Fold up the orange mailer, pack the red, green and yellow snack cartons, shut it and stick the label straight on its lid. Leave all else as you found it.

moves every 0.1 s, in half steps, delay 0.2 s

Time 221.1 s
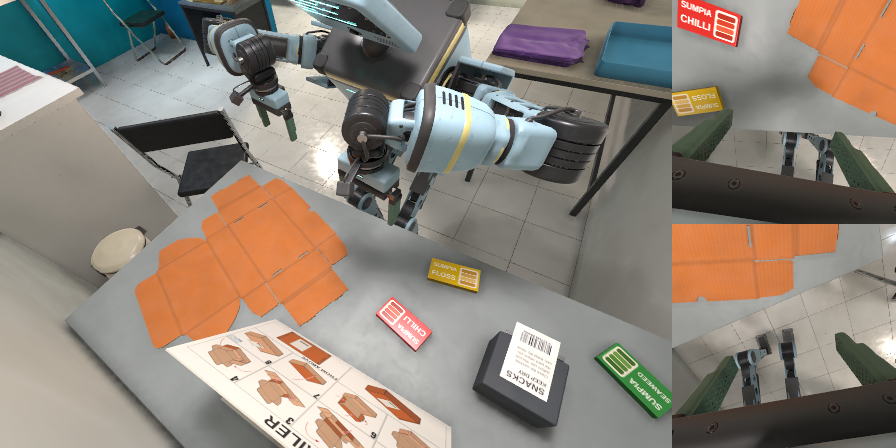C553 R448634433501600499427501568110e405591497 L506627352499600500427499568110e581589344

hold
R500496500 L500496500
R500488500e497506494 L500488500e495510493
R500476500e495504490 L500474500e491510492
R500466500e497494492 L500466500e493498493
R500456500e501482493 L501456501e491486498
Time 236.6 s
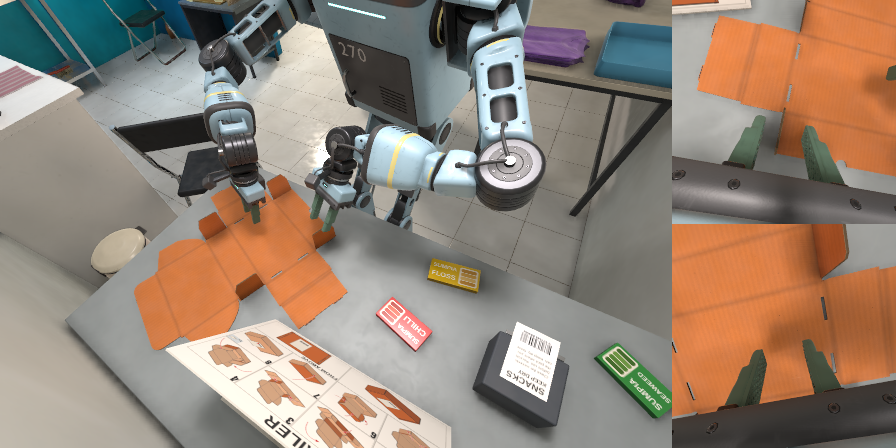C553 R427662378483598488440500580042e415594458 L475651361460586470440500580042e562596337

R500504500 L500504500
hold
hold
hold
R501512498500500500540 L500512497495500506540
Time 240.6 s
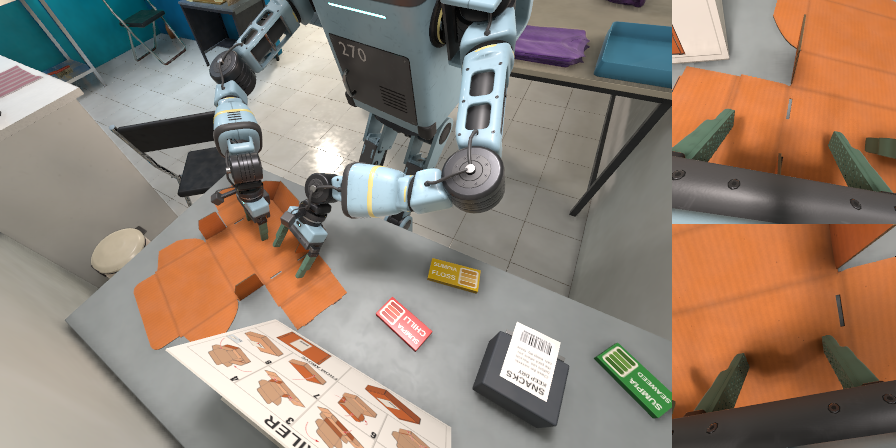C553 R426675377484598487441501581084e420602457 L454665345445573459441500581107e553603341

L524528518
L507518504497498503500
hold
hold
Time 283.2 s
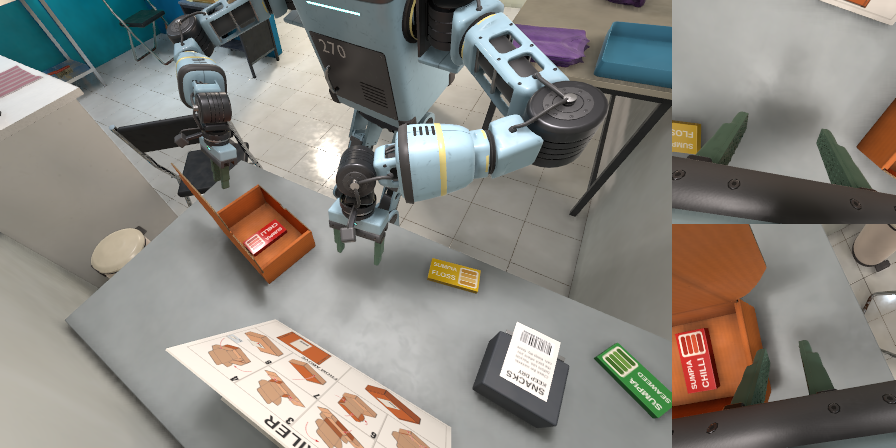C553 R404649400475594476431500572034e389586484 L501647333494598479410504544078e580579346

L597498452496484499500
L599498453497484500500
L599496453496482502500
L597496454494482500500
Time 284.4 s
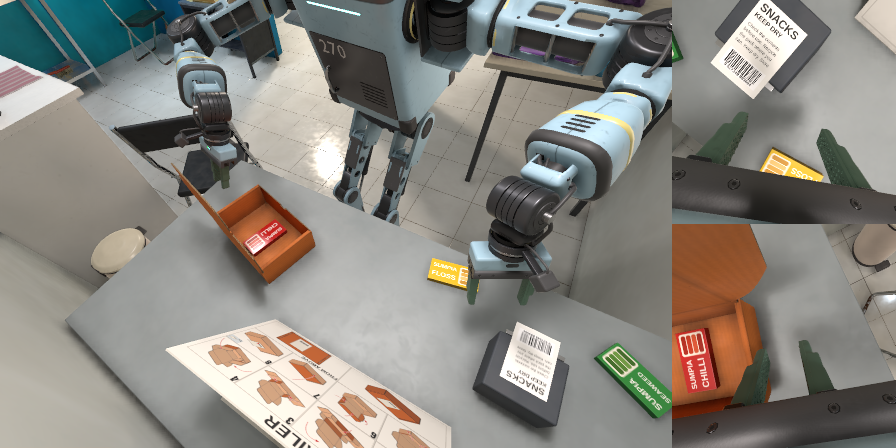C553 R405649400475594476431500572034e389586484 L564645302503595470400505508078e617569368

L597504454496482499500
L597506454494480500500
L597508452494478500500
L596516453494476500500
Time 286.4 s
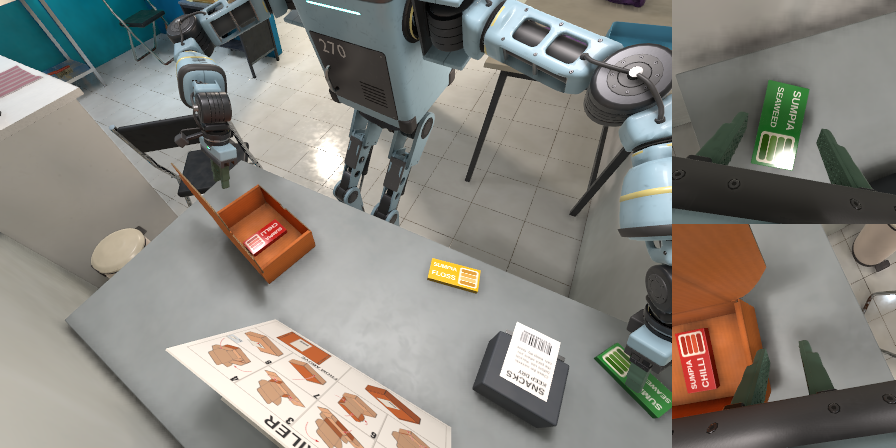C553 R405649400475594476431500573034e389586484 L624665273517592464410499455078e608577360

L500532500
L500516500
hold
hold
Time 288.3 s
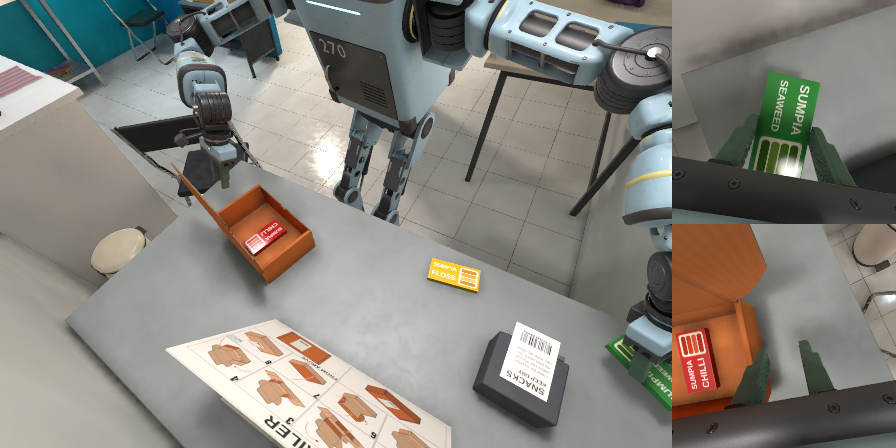C553 R405649400475594476431500573034e389586484 L620657275515592463408500460057e612573363

L407462552500530500500
L403472554501528498500
L402484553503526500500
L400490551502526501500
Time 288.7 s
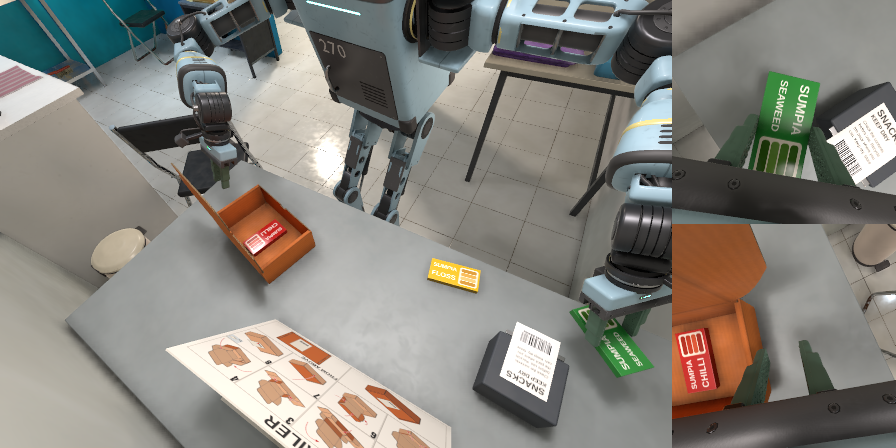C553 R405649400475594476431500573034e389586484 L602646287508591460402500481057e623568375

L400496551502524501500
L399502550502522501500e497506495
L399506550502520501500e490510487
L400506549500520500500e484508478
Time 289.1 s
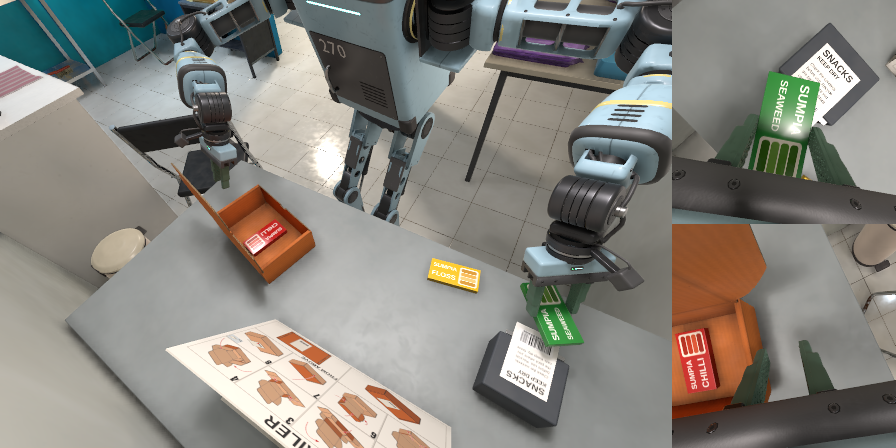C553 R405649400475594476431500573034e389586484 L580644298501592460400501500057e624566377

L399506550500520500500e478510473
L397504549502520501500
L399510553503522500500
L399504550500522500500
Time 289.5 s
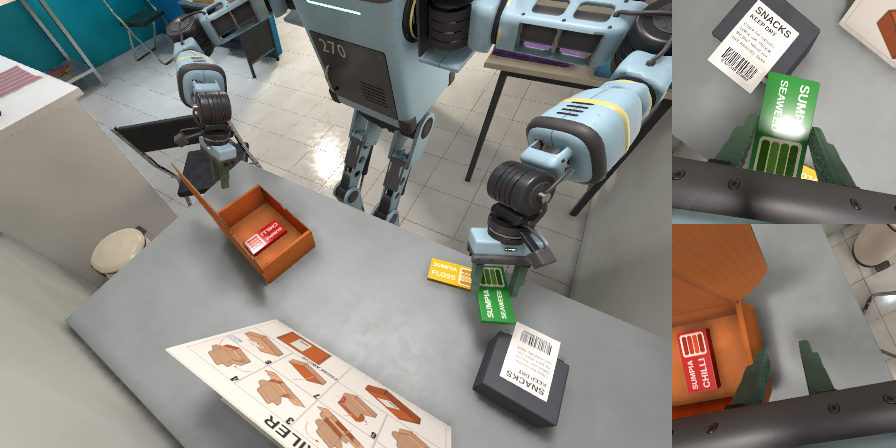C553 R405650400475594476431500572034e389585484 L559645309495592460401501514057e622568373

L400506549500520500500
L400506549502520501500
L400506549502518501500
L399504550500518500500
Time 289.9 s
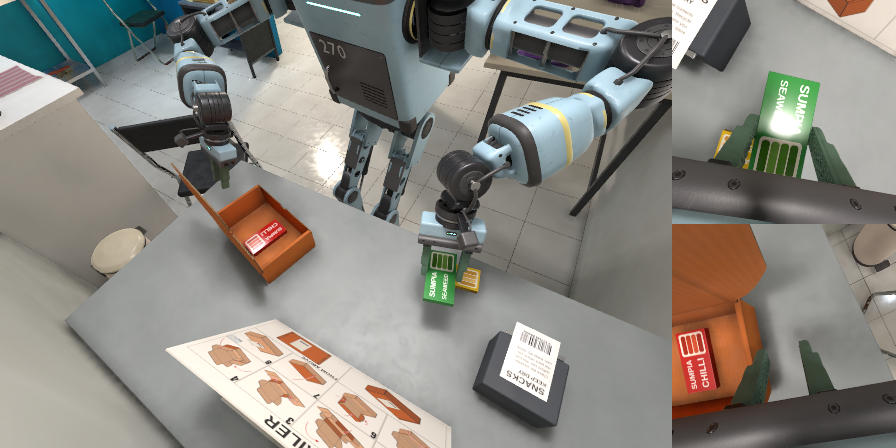C553 R405649400475594476431500573034e389586484 L537646320489592462405501530057e614571365

L399502550500518500500e430518453
L402502550500518500500e424516456
L402500550499516502500e419518459
L400502551502516501500e411522463
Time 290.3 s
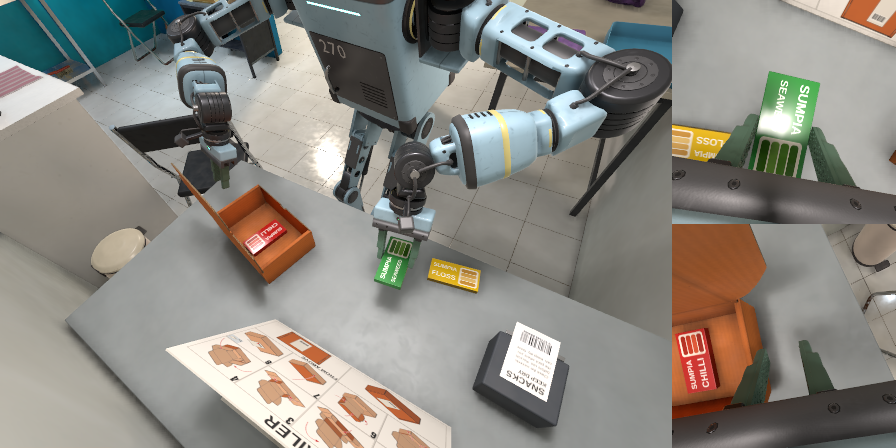C553 R405649400475594476431500573034e389586484 L515647330484592464409501542057e600576355

L400500551502516501500e407520467
L399498550500514500500e400518472
L402500550500514500500e399518479
L399498553502514501500e397518485
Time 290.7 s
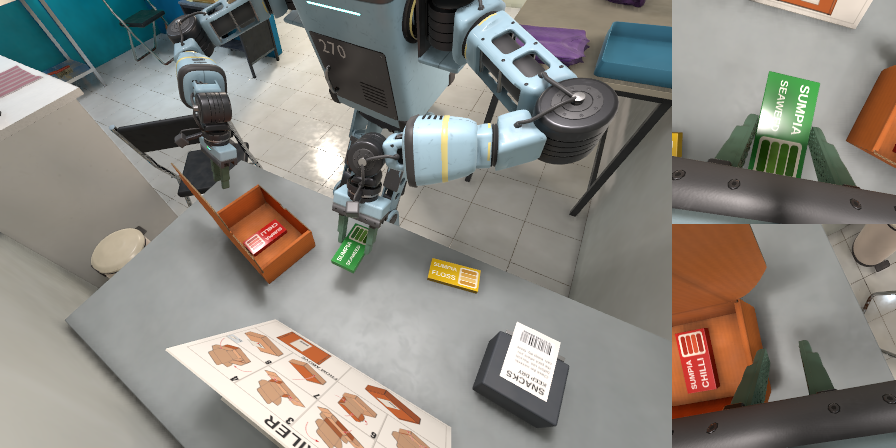C553 R405649400475594476431500573034e389586484 L494647342479592466415500553057e582580346

L402498553500514500500e397516493
L400498551499514502500e395512499
L400496551499514502500
L402500553500514500500
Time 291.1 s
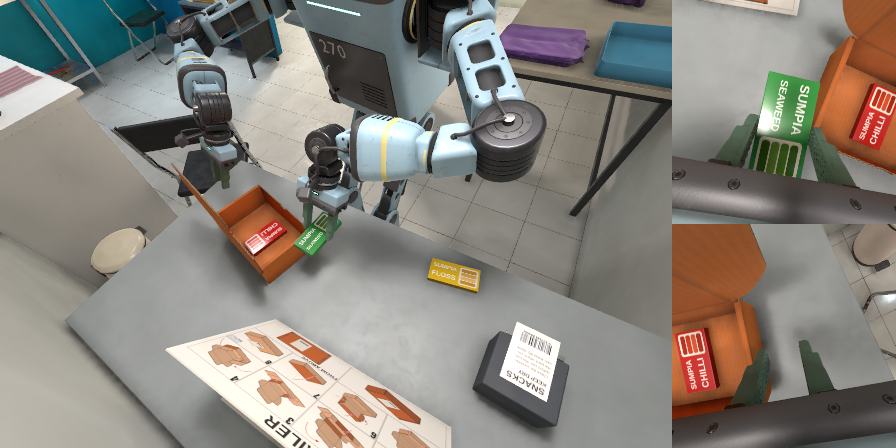C553 R405649400475594476431500573034e389586484 L472647353476592468421500561057e559584343

L400496551502514501500
L400498551502514501500e403504527
L409498548499514502500e410500531
L419498541499512502500e424500530
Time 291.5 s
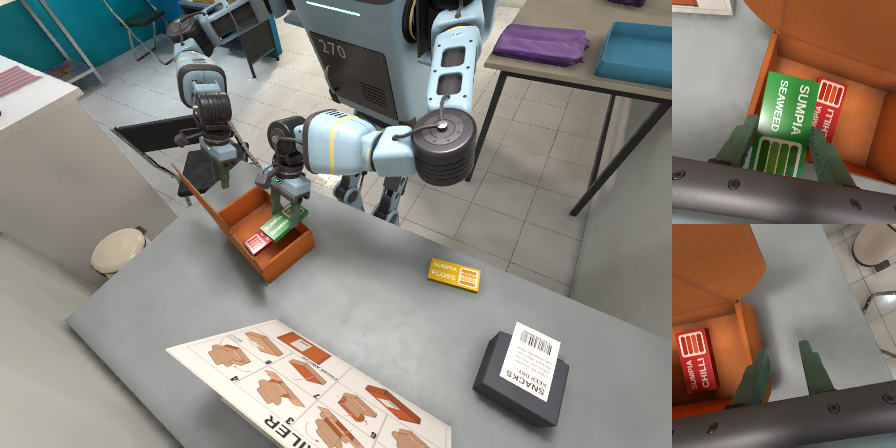C553 R405649400475594476431500573034e389586484 L450647364473592472428500569057e537586346

L445502530500508500500
L475500513
hold
hold
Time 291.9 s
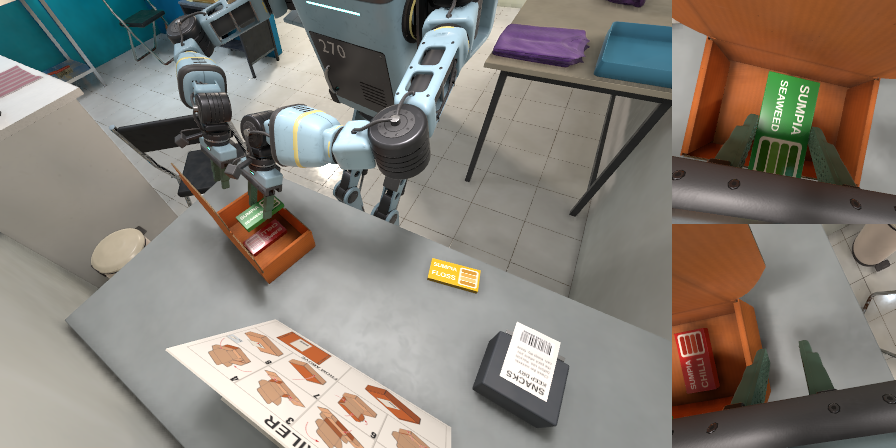C553 R404650400475594476431500572034e389586484 L435647372471592473433500574057e520587352

hold
hold
L489524491
L480552483
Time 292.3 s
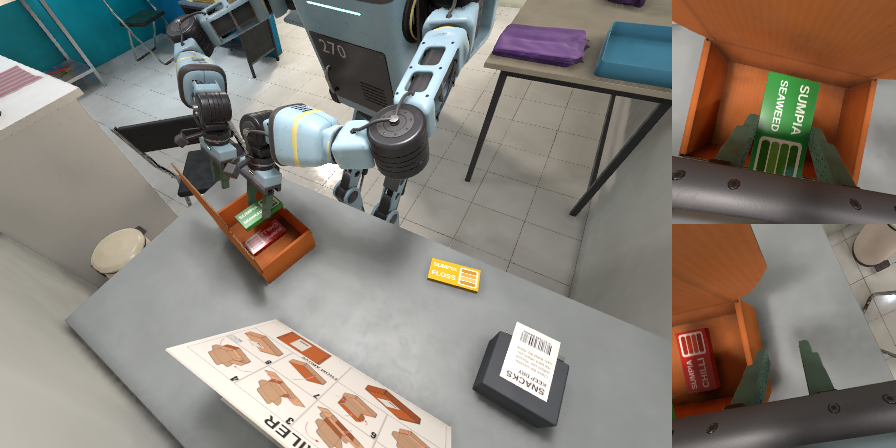C553 R405649400475594476431500572034e389586484 L435647372471592473433500574057e520587352

L483576486
L491584492
L500570497e497530513
L500548500
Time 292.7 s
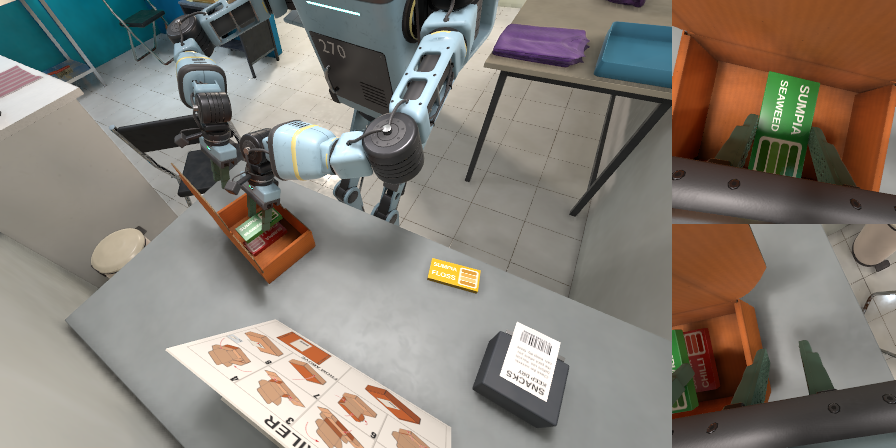C553 R404649400475594476431500573034e389586484 L432659369471592473433500574057e518592354

L500528500
L502522501
L500510500
hold
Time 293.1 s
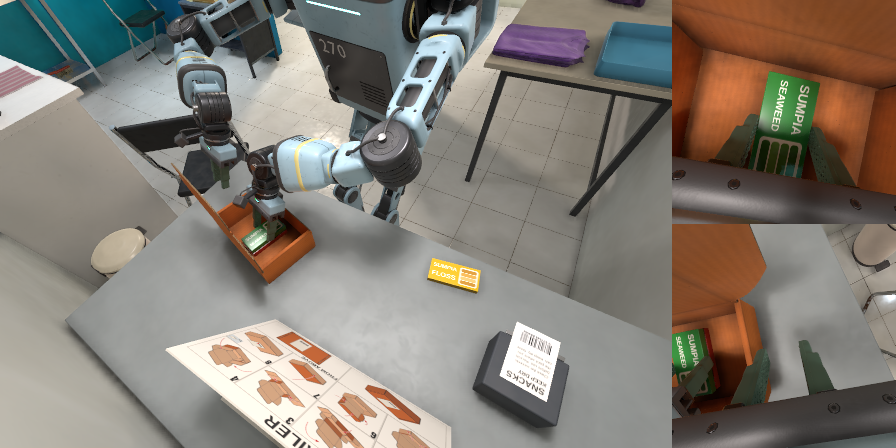C553 R405649400475594476431500573034e389586484 L432669369471592473433500574058e518597357

hold
L500504500500500500521
hold
hold
hold
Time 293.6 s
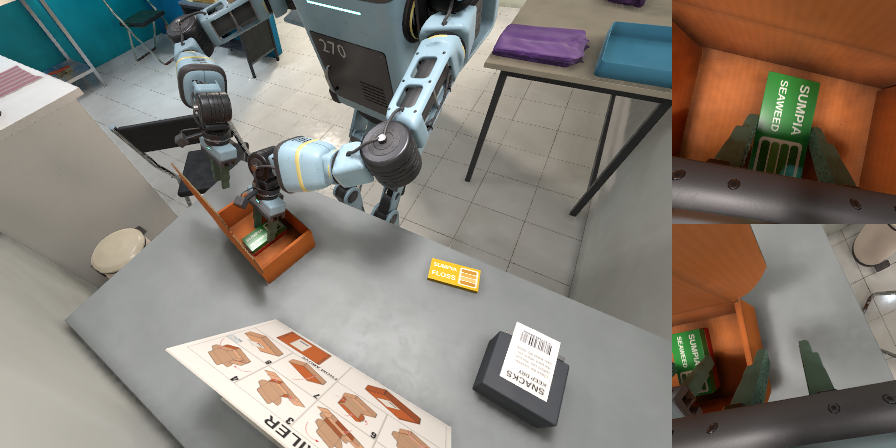C553 R405649400475594476431500573034e389586484 L432669369470592473433500574064e518598357

L500494500
L500468500
L501436498
L510410495501502498500e512450476
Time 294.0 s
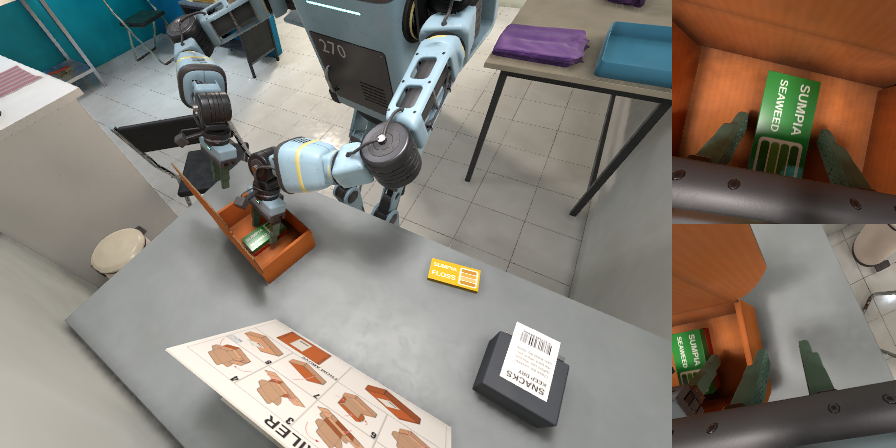C553 R405649400475594476431500572034e389586484 L432669369470592473433500574078e518598357

L525406492501506498500e523444470
L556430485501512496500
L587464475502516494500
L604486468501518493500
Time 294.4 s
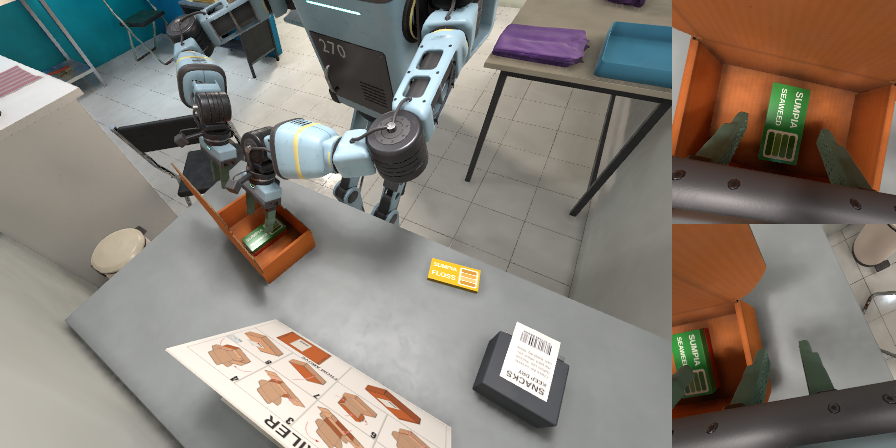C553 R404649400475594476431500573034e389585484 L435652368470592474434500575078e521589352

L607498468501520493500
L605504469501522493500e607480476
L608506469502522491500e611478485
L606506469502522491500e610482495
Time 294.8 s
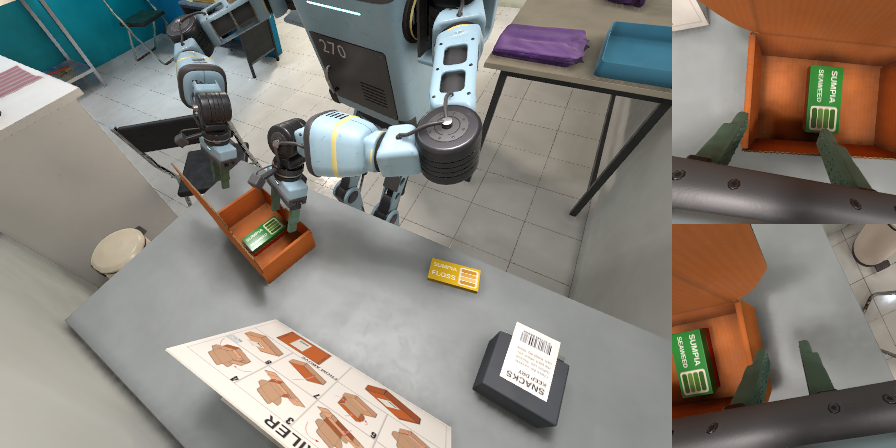C553 R405649400475594476431500572034e389586484 L455647362471593478445503584078e541585345

L607508468502522491500e611482503
L607514468502522491500
L604514468502524491500
L604516468502526491500
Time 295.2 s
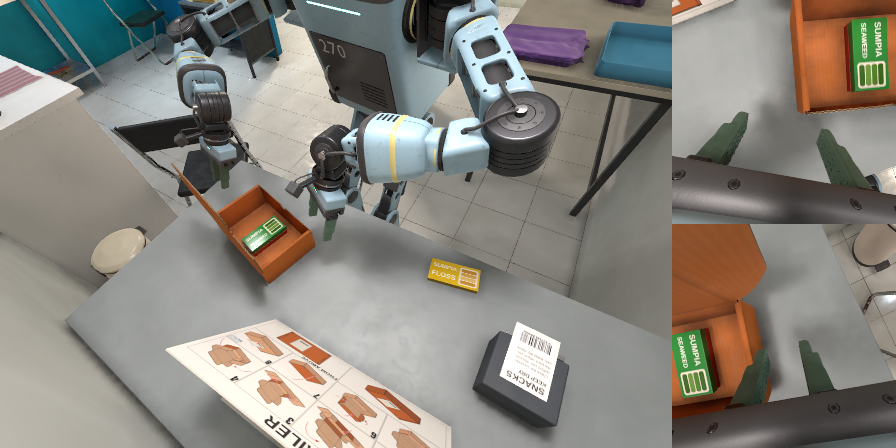C553 R405649400475594476431500572034e389586484 L478649356473595484460505592078e565580343

L605516467502526491500
L605518467502528491500
L604520468502528491500
L602522467502530491500
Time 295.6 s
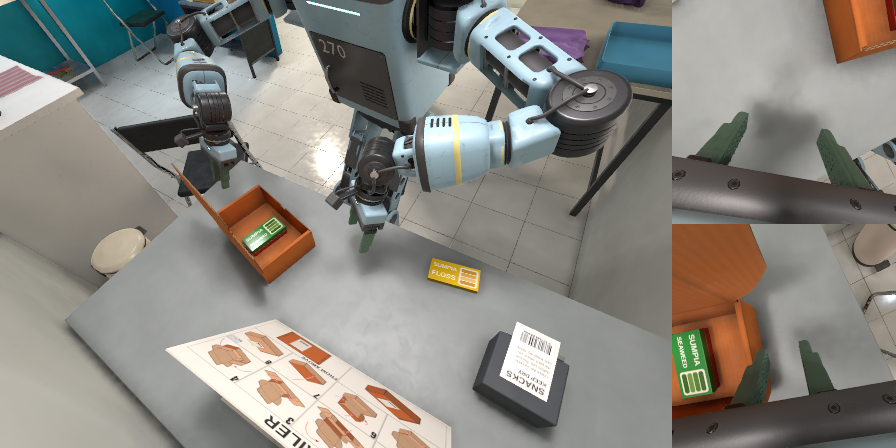C553 R405649400475594476431500572034e389586484 L498651349476596489476505597078e588577348

L602522467502530491500
L605518467502532491500
L605516467503532490500
L600510467502534489500
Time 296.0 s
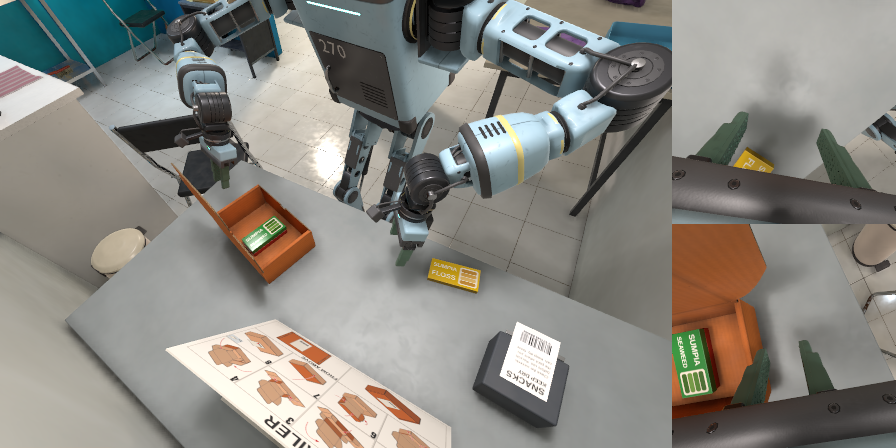C553 R405649400475594476431500572034e389586484 L523656341480598496500504600078e605574357

L591506470501536490500
L579502476502532491500
L564500481502526494500
L536498489501516496500
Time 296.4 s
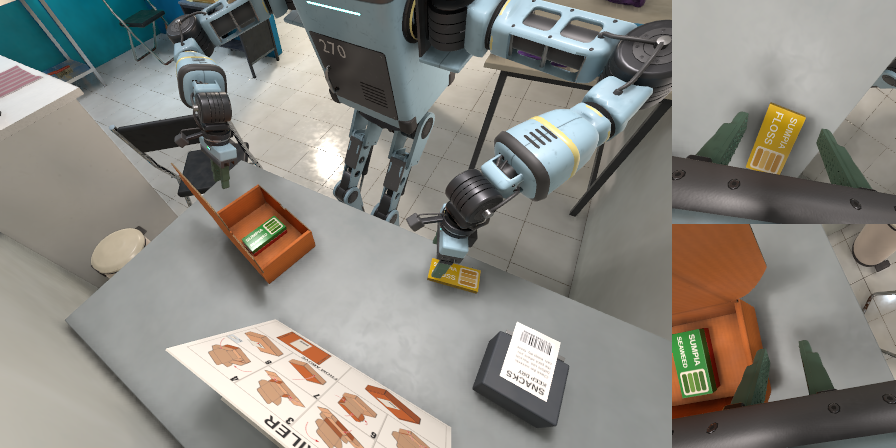C553 R405649400475594476431500572034e389586484 L545659334487599501525502597078e614571365

L512500495
hold
hold
L501526498
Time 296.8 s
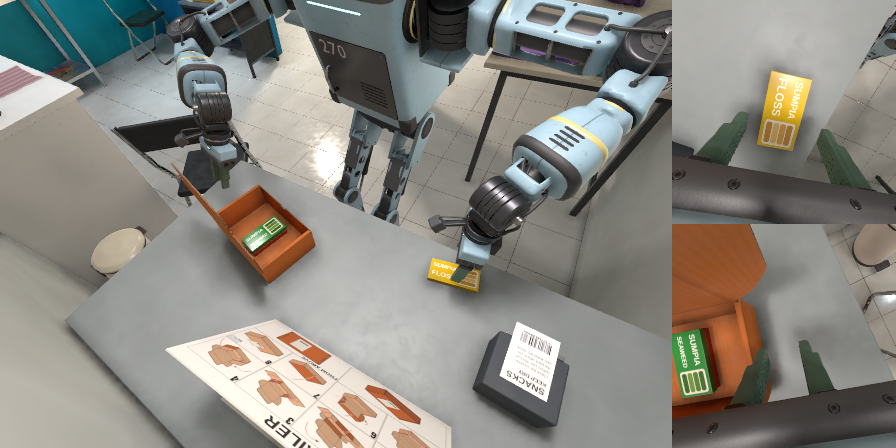C553 R405649400475594476431500573034e389586484 L554659331491600504537500593078e617570368

L503552497
L503558497
L501554498
L500542500
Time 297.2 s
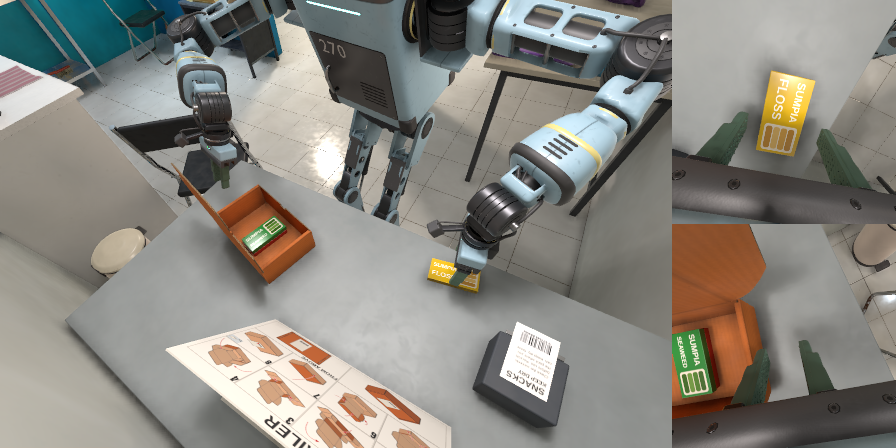C553 R405649400475594476431500573034e389586484 L554664331491600504537500593078e615571366

L502530501
L500514500
L500506500
hold
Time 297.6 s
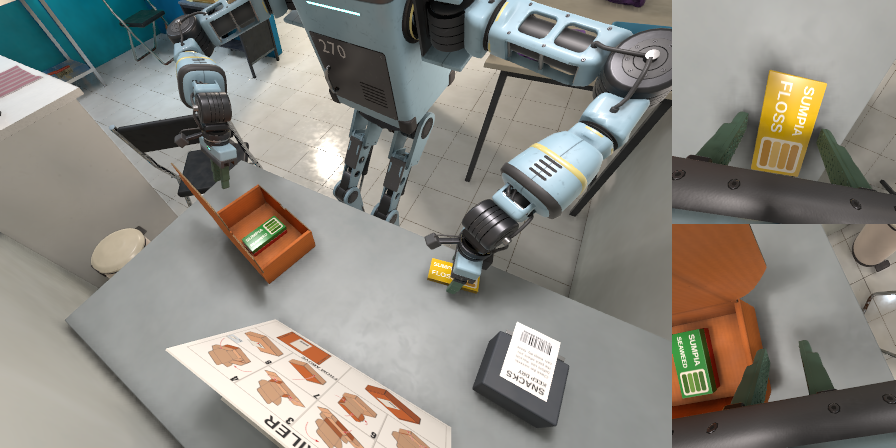C553 R405649400475594476431500573034e389586484 L554674331491600504537500593078e612574363

hold
L500498500500500500477
hold
hold
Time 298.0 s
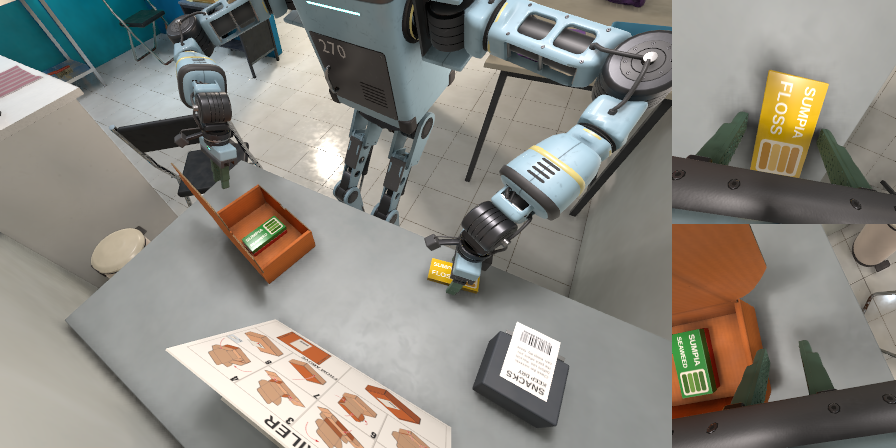C553 R405649400475594476431500573034e389586484 L554674331491600504537500593078e611574363

hold
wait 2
L500498500
L500488500
L500470500
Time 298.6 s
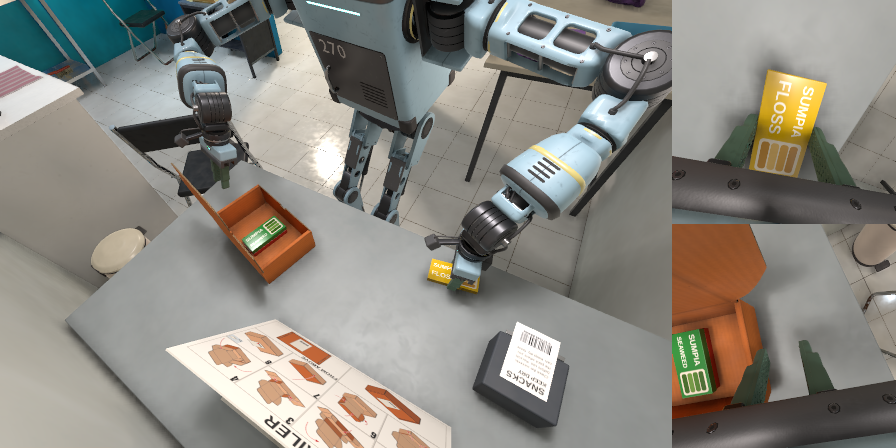C553 R405649400475594476431500573034e389586484 L554674331491600504537500593057e611574363

L492440503500496500500
L477422509500490500500
L447440518500480500500
L420470529498470499500
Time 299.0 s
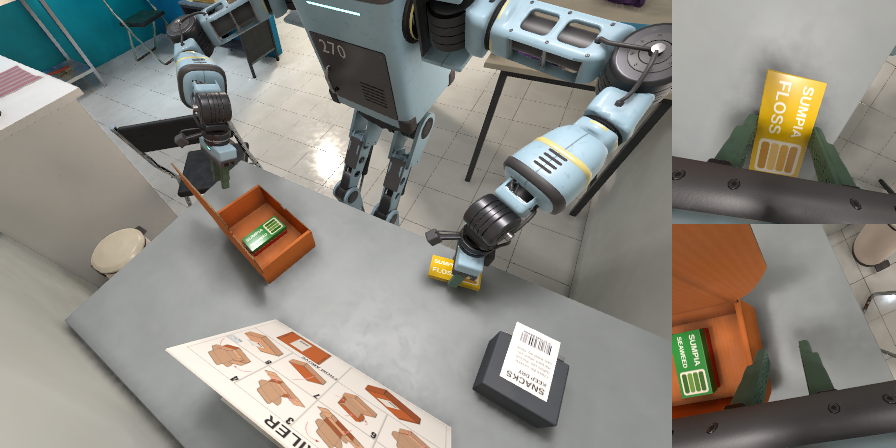C553 R405649400475594476431500573034e389586484 L553667331491600503536500593057e614572365

L403486533498466499500
L398488533500466500500
L398486536500466500500
L398484536500466500500
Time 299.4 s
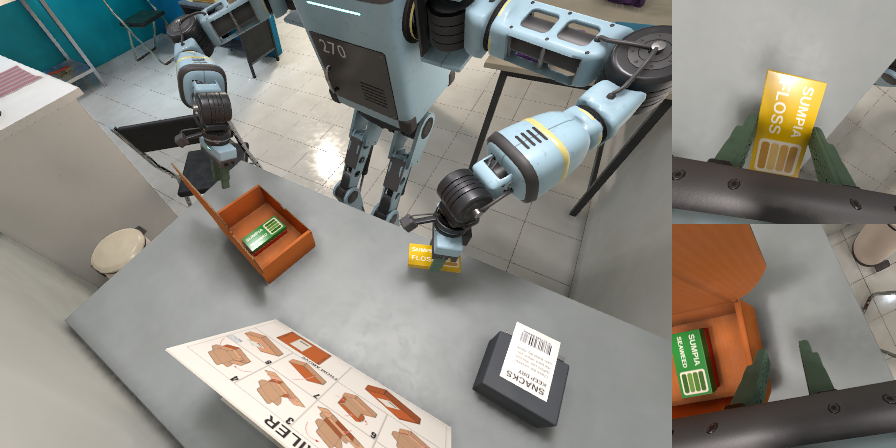C553 R405649400475594476431500573034e389586484 L538658337491600501517501598057e610573361

L401482536500468500500e426516457
L400480533500470500500e417512458
L400478533500470500500e411512463
L401480536500470500500e405514469
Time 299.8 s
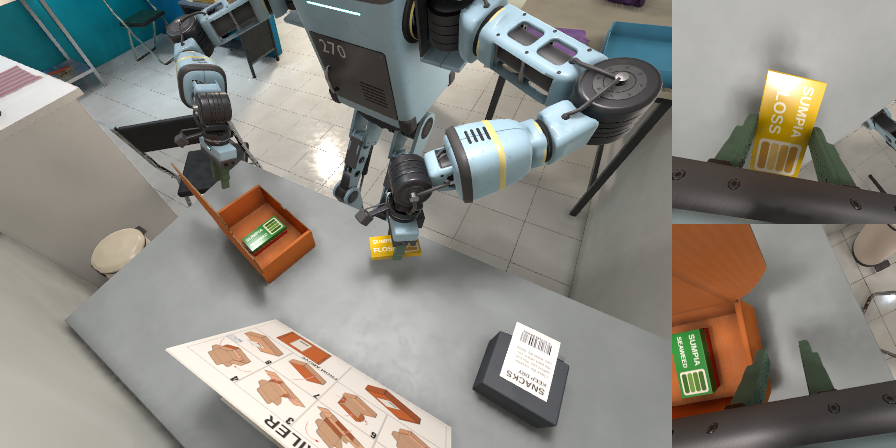C553 R405649400475594476431500573034e389586484 L517655345491600499493500600057e595578352

L398480536499472502500
L398486536500474500500
L399488534500474500500
L400488533500476503500
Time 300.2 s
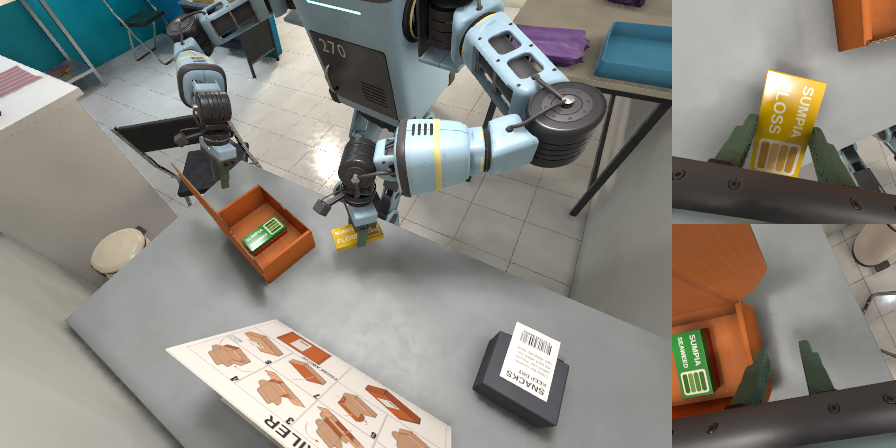C553 R405649400475594476431500573034e389585484 L495650352492600497472501596057e575581345

L399490534500478503500e392506500
L396492535499478502500
L396496535500478500500
L398498533500480500500
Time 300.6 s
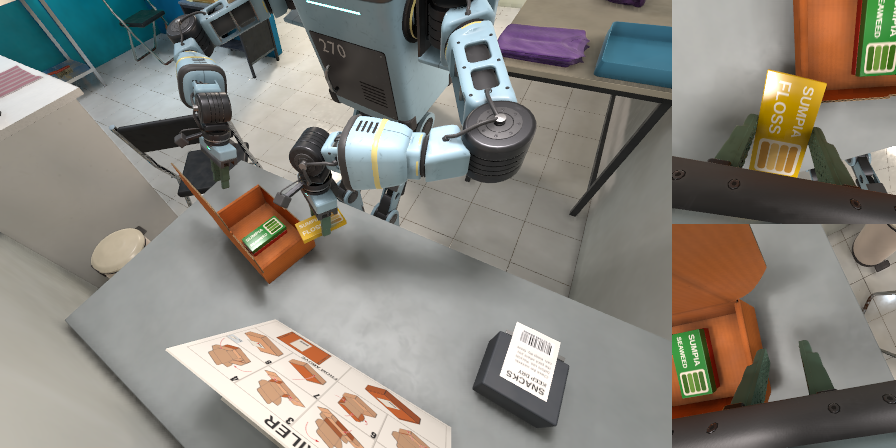C553 R405649400475594476431500573034e389586484 L473648360492600496455500589057e552584343

L398500533499480502500
L400498533499480502500e402502537
L411498529499484502500e415498538
L428498522499488502500e432498536
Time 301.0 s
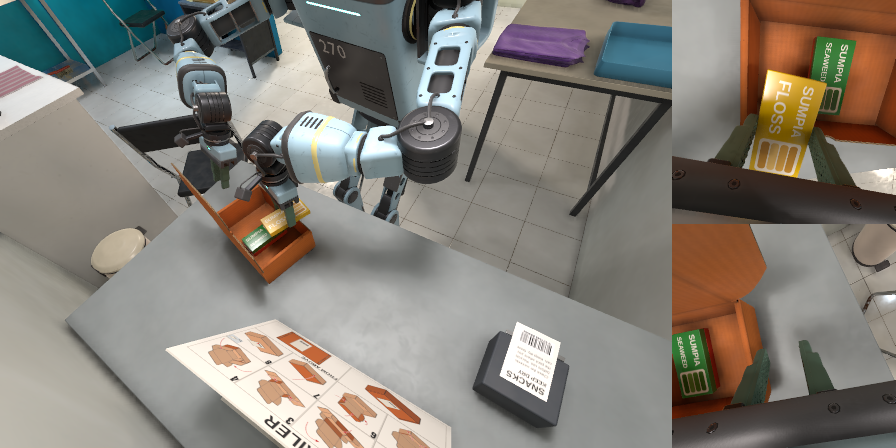C553 R405649400475594476431500573034e389586484 L451647367493600494441500581057e528586348

L460500513500492503500
hold
L501502498500500500500
hold
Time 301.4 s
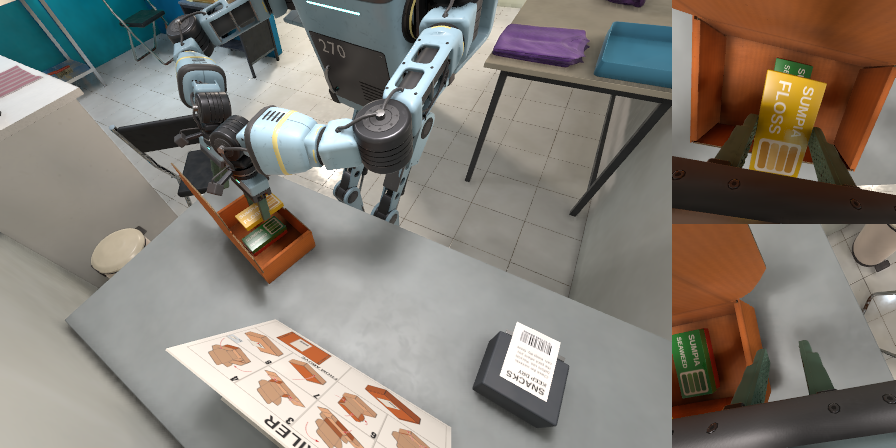C553 R404649400475594476431500573034e389585484 L435647372493600493433500574057e514586355

hold
L489520491
L482544482
L485566484
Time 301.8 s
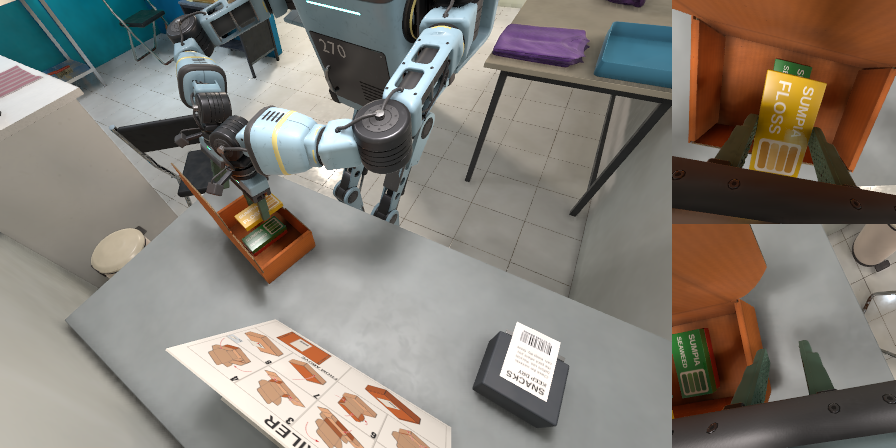C553 R405649400475594476431500572034e389586484 L435647372493600493433500574057e514586355

L489572491
L495558496
L498538499
L500522500
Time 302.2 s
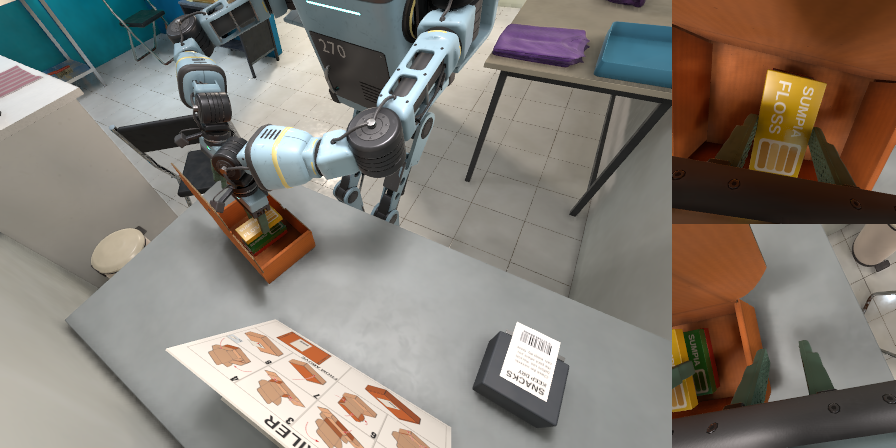C553 R404649400475594476431500573034e389586484 L432660369493600494433500574057e511592359

L502518501
L500510500
hold
hold
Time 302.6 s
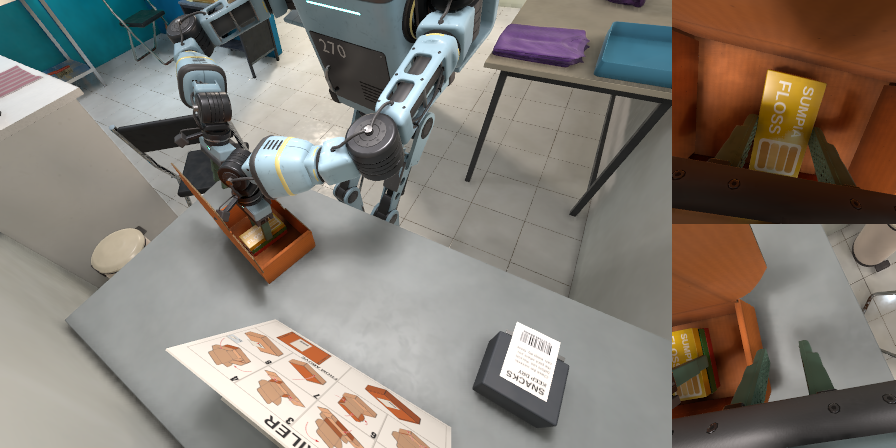C553 R405649400475594476431500572034e389586484 L432666369493600494433500574057e511596361

R508474494505482507540 L500502500500500500515
R516446487511462512540 L500496500
R523424483514450517540 L500468500e499478492
R524418484516444519526 L501438498e503462484
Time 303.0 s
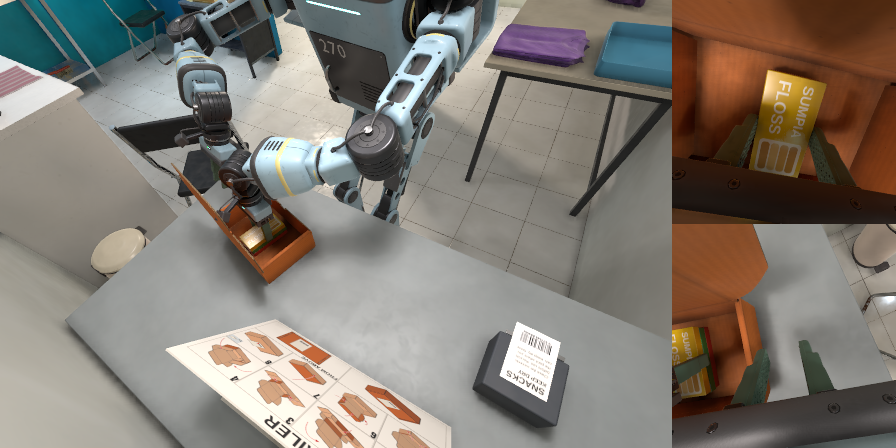C553 R405648400475594476428498569039e389584484 L432666369493600494433500574065e511596361

R526412482517438520500 L507414492500506500500e512454476
R526416482517438520500 L514406483500514500500e522454471
R525416480517438520500 L529408467500528503500e543454463
R524416478517440520500 L543420456499542504500e562458458
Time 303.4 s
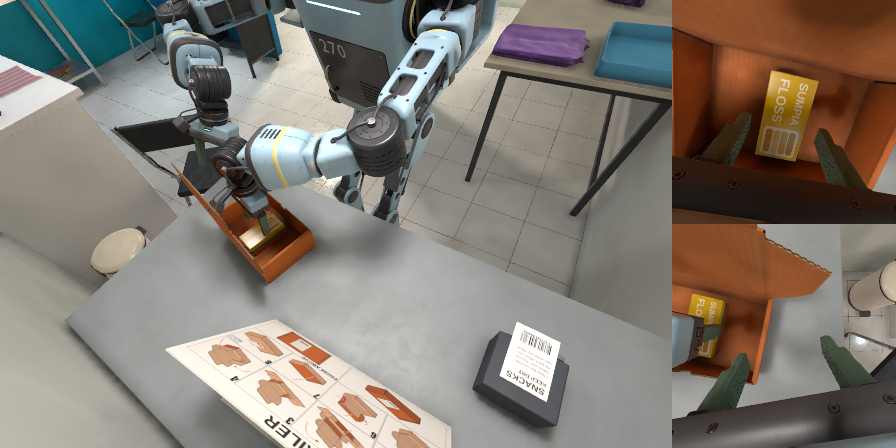C553 R410630396472593475408481533080e390573478 L433655368492600494434500576072e512589358

R523420473516440522500 L553430445499552507500e573464458
R523428464512438523500 L555436442499556507500e579468463
R519442445505438525500 L557438440500558506500e579470470
R512458428498440524500 L555438442499558504500
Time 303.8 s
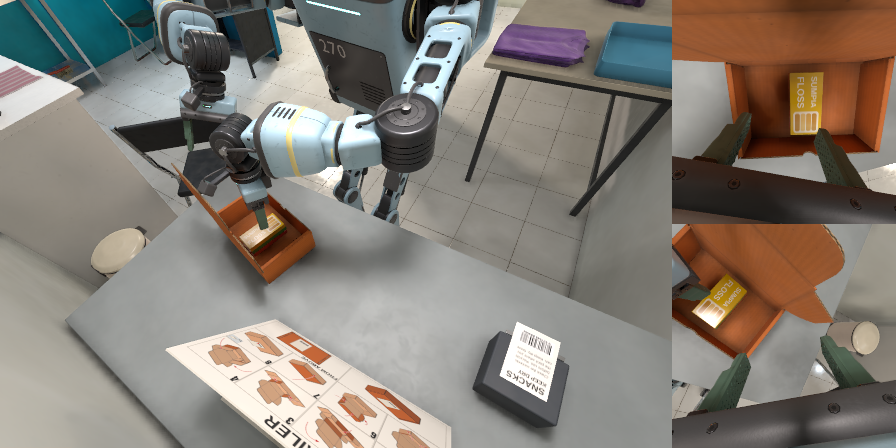C553 R415614392469591473406466492080e393560473 L439639361488599495454499589072e524580349

R504478425495448522500 L551444441500560506500
R500486429491456519500 L539444436501562508500
R501494456495474512500 L517458438502564507500
L494474439502566507500
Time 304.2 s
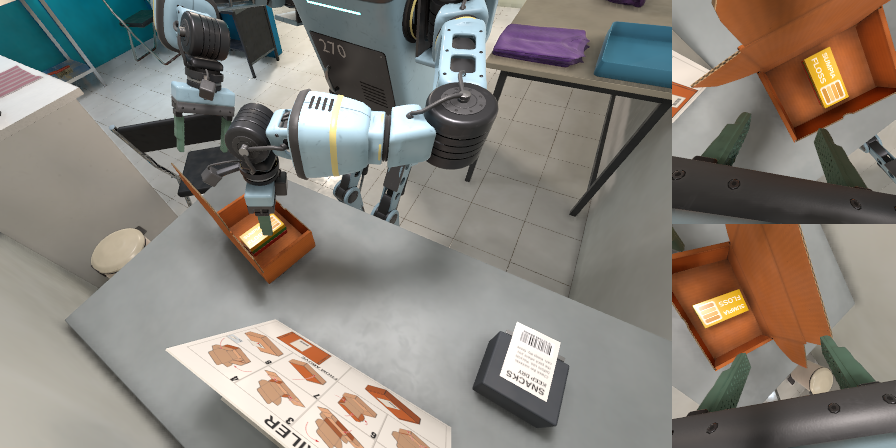C553 R418603378468585459430449450080e397555468 L453624347481598502502499600072e540574343

L470488443505566507500
L458496445505564507500
L455502451505556507500
L463502460503546505500
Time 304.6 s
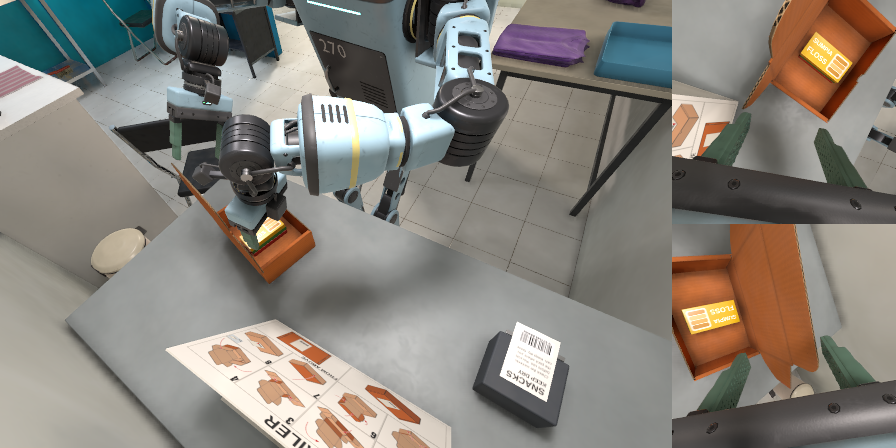C553 R419602372469583453439445444080e398555466 L453617333479597514548498588072e539573344

L477502478502528501500
hold
hold
L501500498499500502500
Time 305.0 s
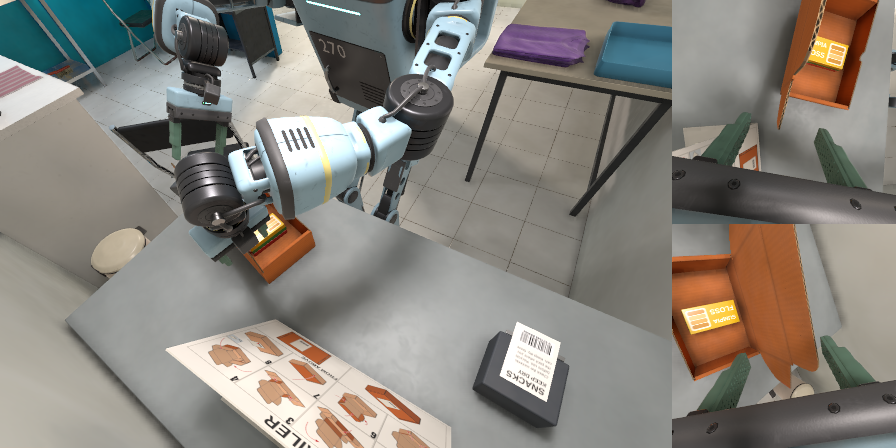C553 R418602372469583453438445444080e398555466 L445617325482595524574497567072e523572349

hold
hold
hold
hold
